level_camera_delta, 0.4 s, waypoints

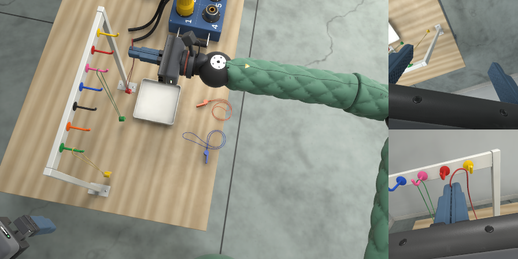R -102 669 388, -98 0 20, 20 0 98, 0. L -222 463 -57, 0 100 0, -72 0 -69, 110. Camera 1926, 7 96 27, 100 -7 0

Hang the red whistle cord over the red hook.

R487510469500500500501 L499501501500500500500
